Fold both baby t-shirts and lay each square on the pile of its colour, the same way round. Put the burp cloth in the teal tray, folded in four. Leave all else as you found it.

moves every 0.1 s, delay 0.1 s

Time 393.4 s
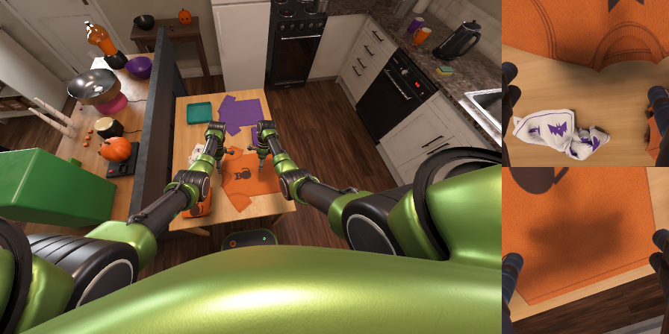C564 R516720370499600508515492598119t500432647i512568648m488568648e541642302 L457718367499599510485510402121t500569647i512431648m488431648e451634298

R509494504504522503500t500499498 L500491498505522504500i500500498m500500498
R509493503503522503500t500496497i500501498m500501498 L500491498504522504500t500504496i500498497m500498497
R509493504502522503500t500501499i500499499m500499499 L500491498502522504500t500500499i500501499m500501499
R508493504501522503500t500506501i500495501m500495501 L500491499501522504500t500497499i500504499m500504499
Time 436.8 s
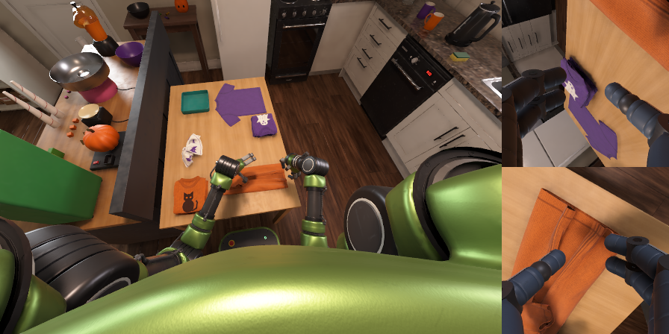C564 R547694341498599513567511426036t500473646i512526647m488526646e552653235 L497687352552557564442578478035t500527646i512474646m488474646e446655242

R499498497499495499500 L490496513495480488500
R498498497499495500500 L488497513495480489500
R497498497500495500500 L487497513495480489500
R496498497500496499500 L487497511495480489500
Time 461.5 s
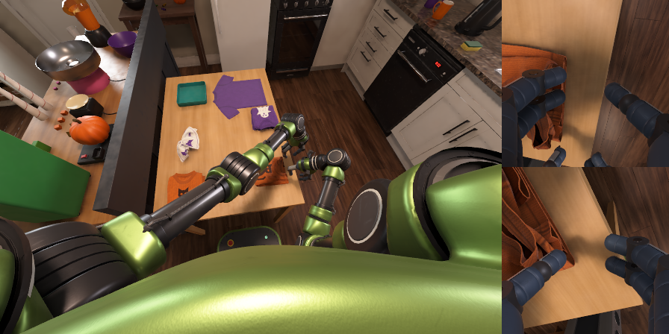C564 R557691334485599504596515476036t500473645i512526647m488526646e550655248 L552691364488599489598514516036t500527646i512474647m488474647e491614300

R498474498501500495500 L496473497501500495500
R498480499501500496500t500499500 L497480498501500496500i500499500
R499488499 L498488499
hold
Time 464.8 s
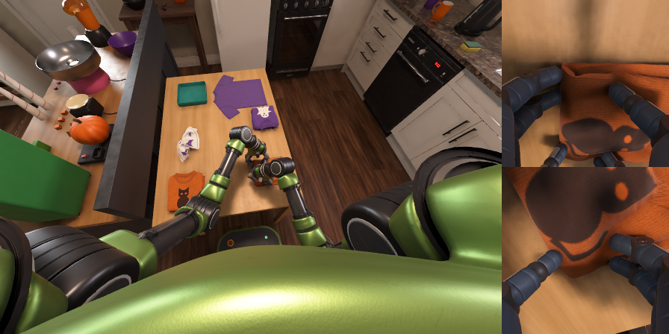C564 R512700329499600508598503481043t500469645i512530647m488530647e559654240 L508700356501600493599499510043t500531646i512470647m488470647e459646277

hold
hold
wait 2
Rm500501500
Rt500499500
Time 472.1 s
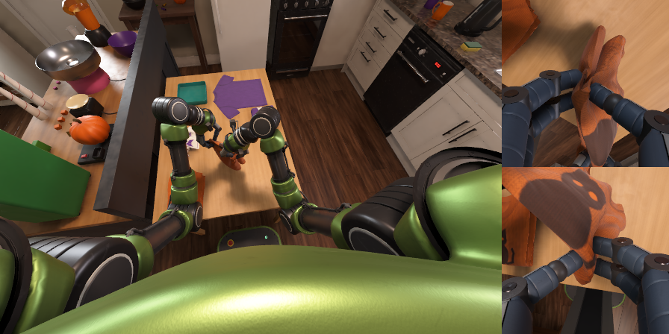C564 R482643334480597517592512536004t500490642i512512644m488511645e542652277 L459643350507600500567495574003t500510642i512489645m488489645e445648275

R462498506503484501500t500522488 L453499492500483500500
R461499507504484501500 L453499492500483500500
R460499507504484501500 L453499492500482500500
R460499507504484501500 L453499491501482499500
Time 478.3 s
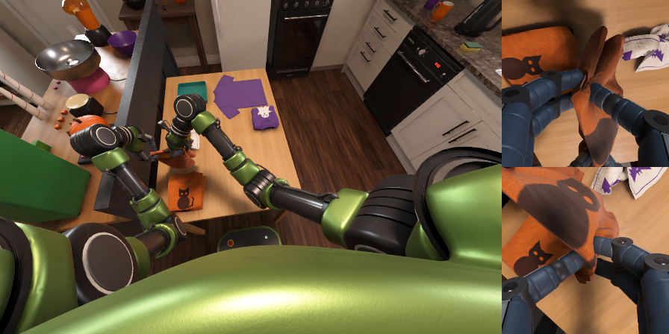C564 R430649340472595515550501587003t500491642i512512645m488511645e511635295 L402649336508599508503492600003t500509642i512490645m488489645e431652261

R505521477499496498500 L504520477
R505518475500497498500 L505518475500498500500
R505517474501497498500 L505517474
R505516474501497498500 L505517473
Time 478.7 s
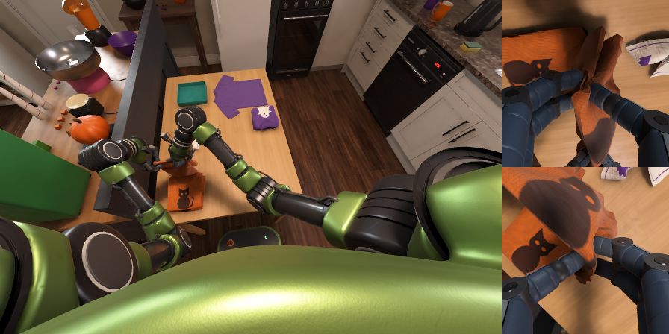C564 R431656333473595513546500589003t500491642i512512645m488511645e514638291 L403656329508599508501492600003t500509642i512490645m488489645e437654251

R505516473501496498500 L505516473499499500500
R505517473501496497500 L504516473
R505517473501496497500 L504517474499498500500
R505518474501497497500 L504518475499498500500
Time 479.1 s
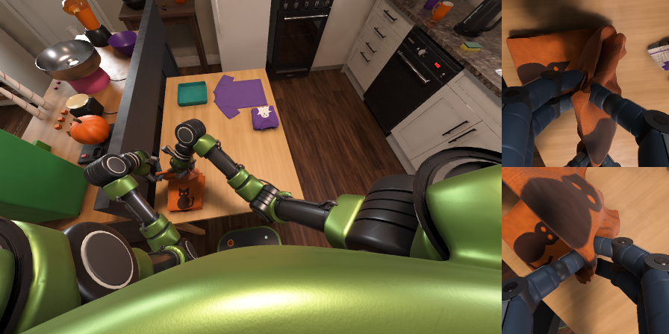C564 R432662324476596514542498591003t500491642i512512645m488512645e516642285 L405662320508599507501493600003t500509642i512490645m488489645e443655242

R505519476500497498500 L505519476
R505521477500497497500 L505520477498499501500
R505521478499496497500 L504521477
R504522478499496497500 L504522478498499501500
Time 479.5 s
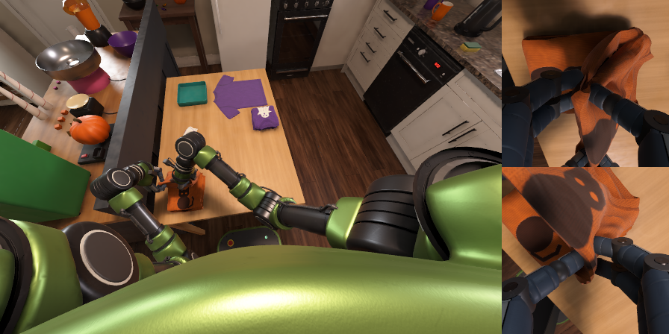C564 R434669316479597513539496592003t500491642i512512645m488512645e519645280 L406669312507600506499494600002t500509642i512490645m488489645e450655233

R504522479498496498500 L504523479
R504523479498497498500 L504523480498499501500
R504524480498497497500 L504524480498499500500
R504524481499497497500 L504524481497499500500
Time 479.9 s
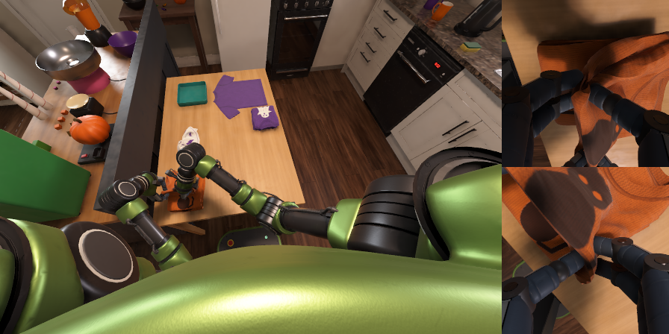C564 R435677309481598510535497594003t500491642i512512645m488512645e522647277 L407678305507600504498496600002t500509641i512490645m488489645e457654226

R504525482499497497500 L504525481497499500500
R503524483498497497500 L503524483498499500500
R503522486497497497500 L503522485
R503518488497497497500 L502518489
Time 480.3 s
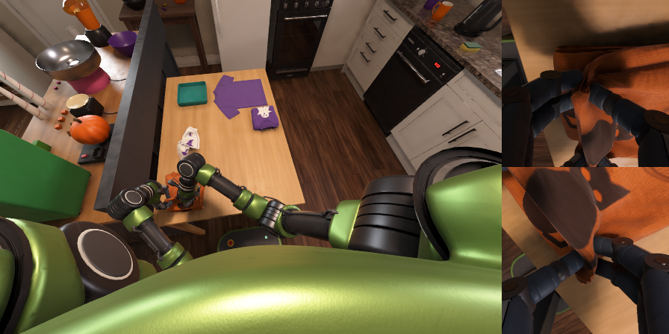C564 R436687302485599507531498595003t500491642i512512645m488512645e523648274 L408687298507600501497499600002t500509641i512490645m488489645e464652220

R503514491 L502513492
R502508495498499499500
R502504497 L501503497
hold
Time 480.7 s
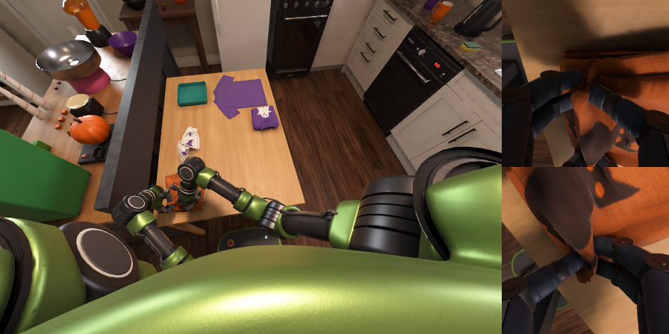C564 R436690300487599505530499596003t500491642i512512645m488512645e523648273 L408691297507600501497499600002t500509641i512490645m488489645e466651219

hold
hold
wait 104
R501501498t500519490i500483493m500482492 L501499498t500482491i500517492m500518492
R501499498t500516492i500486494m500485493 L501497498t500485493i500514494m500515494
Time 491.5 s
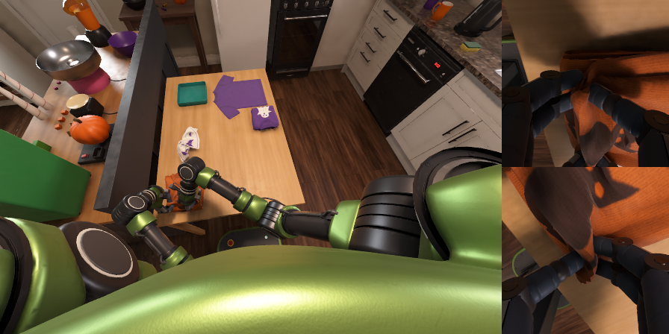C564 R436690300487599505530499596003t500491642i512512645m488512645e523648273 L408690296507600501497499600002t500509641i512490645m488489645e466651219

Rt500510496i500490497m500489496 L501497498499500500500t500490496i500510496m500511496
R502499498t500498501i500499500m500499499 Lt500502501i500499499m500500499
R502499498t500490503i500506501m500506501 L500498498498500500500t500510504i500492502m500493501
R502499497t500489503i500507501m500508501 L501498498498500500500t500511504i500491502m500492501
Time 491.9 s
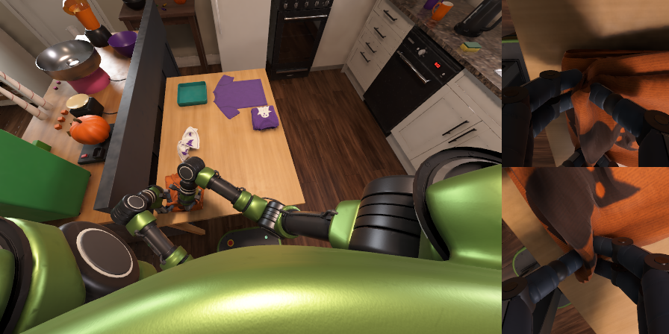C564 R436690300487599505530499596007t500489643i512513645m488512645e523648273 L409690296507600500497500600006t500511642i512488645m488487646e466651219

Rt500487502i500510501m500511501 L501498498498500500500t500513503i500489501m500490501
R501498498t500490502i500509502m500506501 L501498498498500500500t500510501i500494500m500494500
R501498498t500494500i500510501m500505500 L501499498498500500500t500511501i500495500m500495500
R501498498t500497500i500510501m500504500 L501499498498500500500t500510500i500497500m500497500
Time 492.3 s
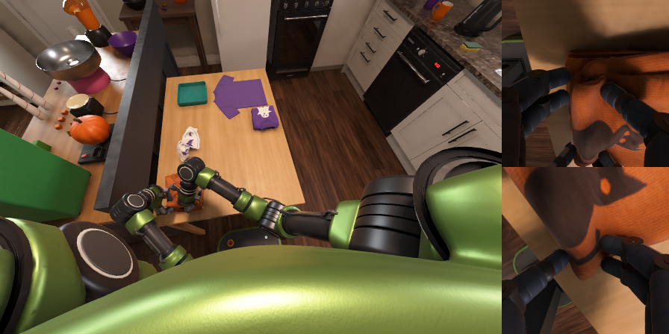C564 R436689299487599504529500596031t500474646i512523647m488522647e523649273 L408689295507600497497503600030t500525646i512477647m488477646e465651220

R501498498t500498500i500509500m500504500 L501499498498500499500t500510500i500496500m500496500
R501498498t500497500i500509500m500505500 L501498498498500499500t500509500i500495500m500495500
Rt500497500i500502500m500504500 L501498499498500500500t500507500
R501499498t500496500m500505500 L501498499498500500500t500507500i500494500m500494500
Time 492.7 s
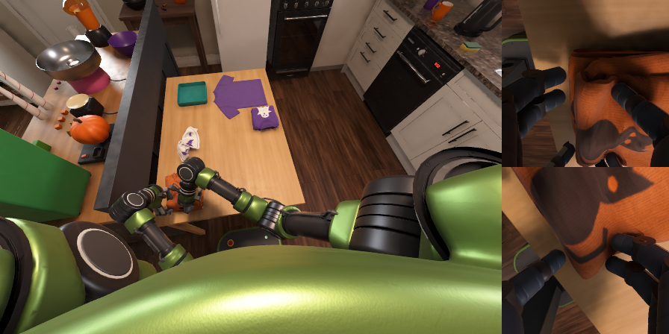C564 R436689299487599504529500596041t500471646i512533647m488527647e524649273 L409689295508600495497505600045t500535646i512473647m488473646e464652220

R501499498t500496500i500499500m500504500 L502498499498500500500t500504500i500496500m500496500
R501497498 L501497498498500500500
R501490498501500500500 L501491499t500500499
R502482498502500501500 L501482500t500499500
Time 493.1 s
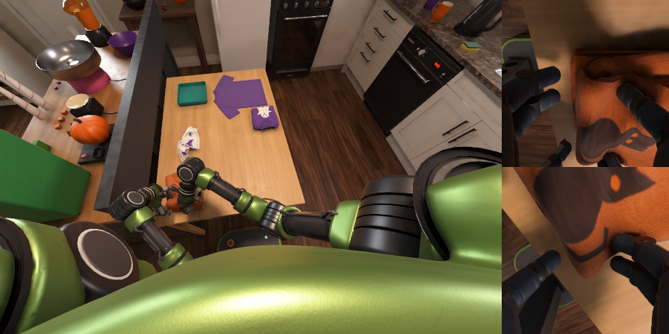C564 R436688298487599504529500596046t500468646i512532647m488531647e524649273 L409688295508599493497508600052t500538646i512469647m488469646e463652221

R503471499503501501500 L501471502t500496500
R506465501504502501500 L501464503500501500500t500495500
R515467505503507501500 L500467504501502500500
R526474510502513501500 L500474504501503499500
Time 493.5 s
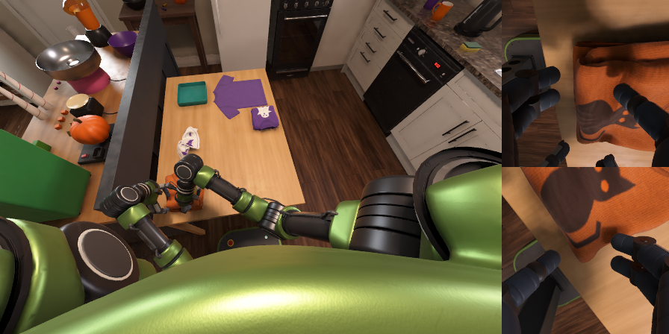C564 R438677299486599509532496595047t500468646i512532647m488531647e524649272 L409677296508599493498507600048t500534645i512469647m488469646e459653224

R536483514500517501500 L500483503501504499500
R540488516499519501500 L501488502501504500500
R541493517499519500500 L501492501502505500500
R540495517499519500500 L501495501502505500500
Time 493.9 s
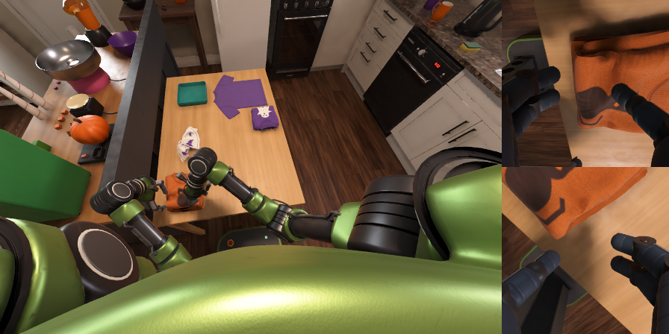C564 R451672305487599511552497585047t500468646i512532647m488531647e533652270 L408672297508599494503506600047t500533645i512469647m488469646e457654227

R539497516499518500500 L501497500502504500500
R536498514499517501500 L501498500501504500500
R529499511499514501500 L500498500501503500500
R522499508499510501500 L500498500501503500500
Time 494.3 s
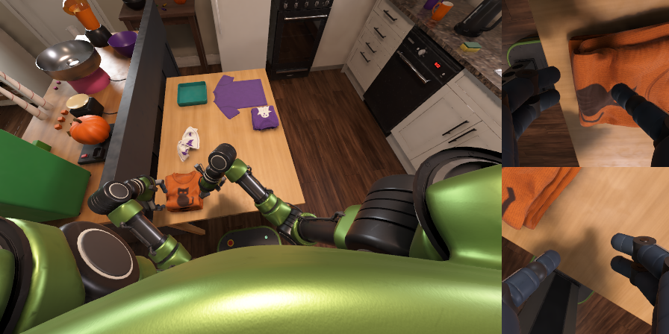C564 R463672310489599512568499573047t500468646i512532647m488531647e541654267 L408672297508600495508504600047t500533645i512469647m488469646e457654228

R513499505500506500500
hold
hold
hold
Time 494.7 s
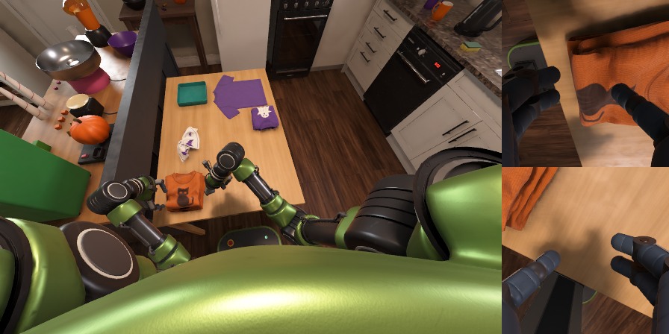C564 R466672312489599512572499569047t500468646i512532647m488531647e543654266 L408671298508600496509503600047t500533645i512469647m488469646e456654228

hold
hold
L501500499
R500500499
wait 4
B499494500
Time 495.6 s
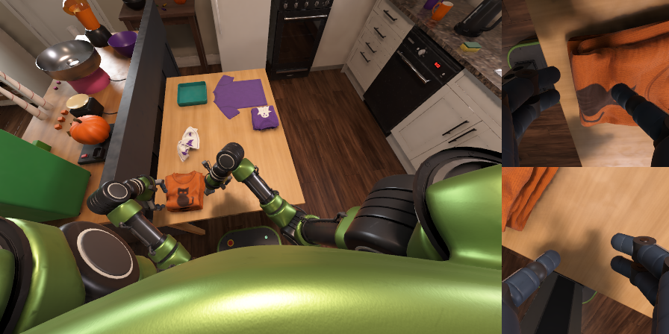C564 R466672312489599512572499569047t500468646i512532647m488531647e543654266 L408672298508600496509504600047t500533645i512469647m488469646e456654228

B497485500
B495473500
B493463500
B492453500
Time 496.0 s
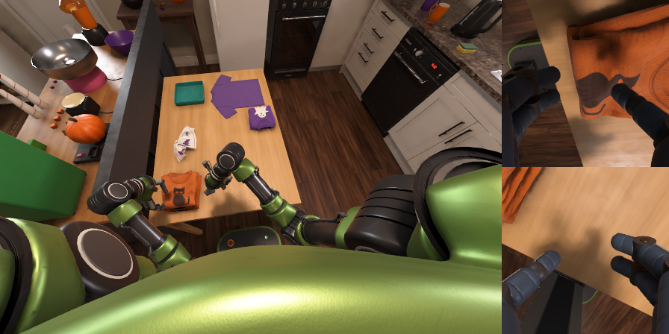C564 R467672312490599512572499569047t500468646i512532647m488531647e544654266 L410672298508600496509503600047t500533645i512469647m488469646e457654228

B490445500
B489439500
B488436500
B488434500
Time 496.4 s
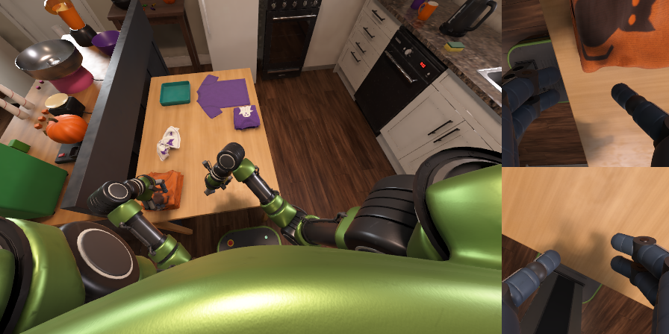C564 R466672312489599512572499569047t500468646i512532647m488531647e543654266 L408672297508600496509503600047t500533645i512469647m488469646e457654227

B488434500
B489435501
B489439500
B490444500
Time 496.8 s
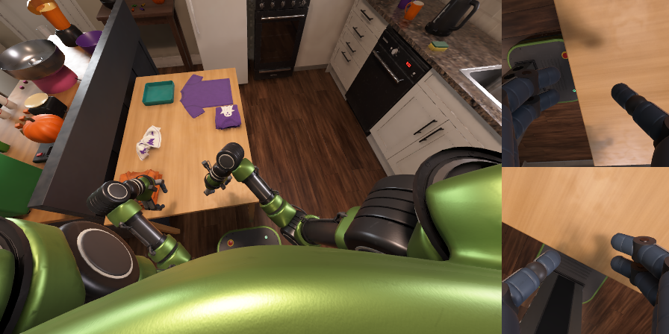C564 R466672312489599512572499569047t500468646i512532647m488531647e539654266 L408672298508600496509503600047t500533645i512469647m488469646e453654228

B491451500
B493460500
B494470500
B496481500
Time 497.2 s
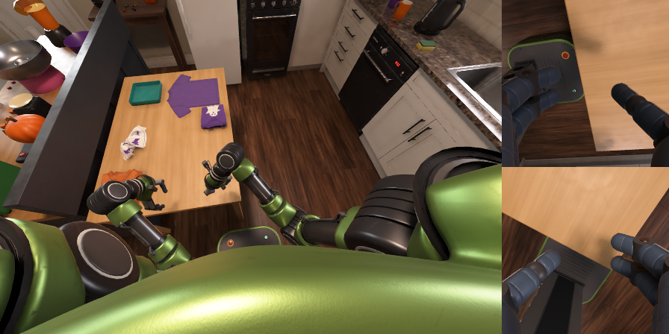C564 R465672312489599512572499569047t500468646i512532647m488531647e540654266 L407671298508600496509504600047t500533645i512469647m488469646e453654228

B498491501
B500497503
B501496508
B501491516
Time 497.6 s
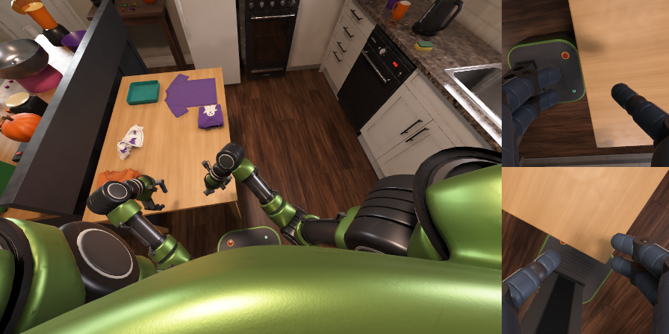C564 R466672312489599512572499569047t500468646i512532647m488531647e544654266 L408672298508600496509503600047t500533645i512469647m488469646e457654228

B500486523
B500482529
B500479536
B501476543
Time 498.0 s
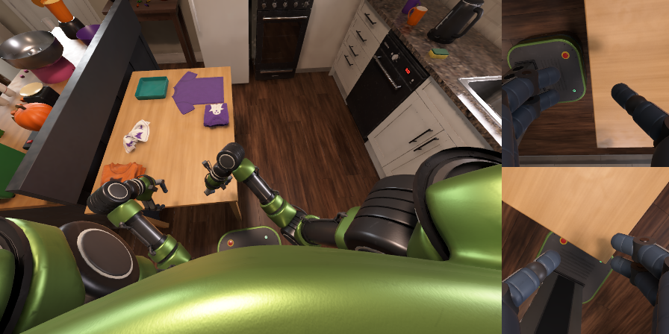C564 R466672312489599512572499569047t500468646i512532647m488531647e543654266 L408671298508600496509503600047t500533645i512469647m488469646e456654228

B501473548
B502469553
B502466559
B502464565
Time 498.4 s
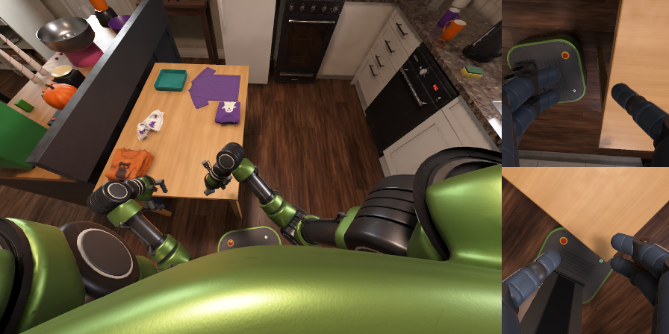C564 R466672312490599512572499569047t500468646i512532647m488531647e543654265 L408672298508600496509503600047t500533645i512469647m488469646e455654229

B502461569
B503459573
B503457576
B503455579
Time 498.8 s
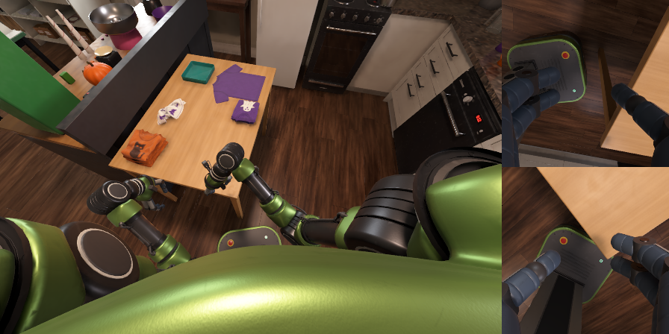C564 R466672312489599513572499569047t500468646i512532647m488531647e542654265 L408672298508600496509503600047t500533645i512469647m488469646e454654229

B503453582
B504452584
B504452585
B504451586
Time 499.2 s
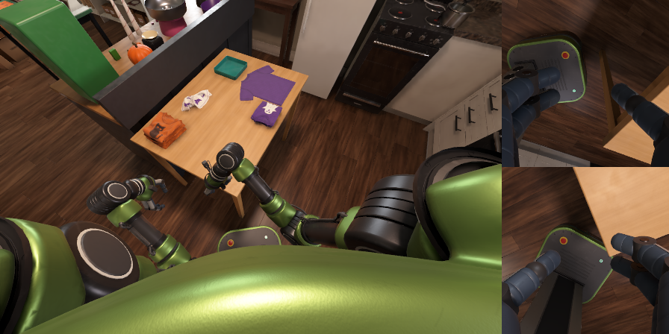C564 R466672312489599513572499569047t500468646i512532647m488531647e542654265 L408672298508600496509503600047t500533645i512469647m488469646e454654229

B504451587
B504451587
B504452586
B504452584
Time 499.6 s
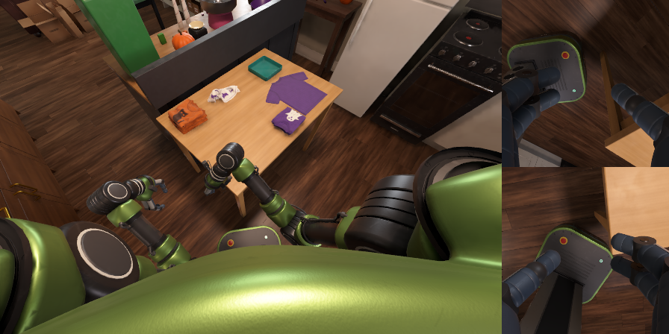C564 R466672312489599512572499569047t500468646i512532647m488531647e543654266 L408672298508600496509503600047t500533645i512469647m488469646e456654228

B504453582
B503455580
B503457577
B503459573
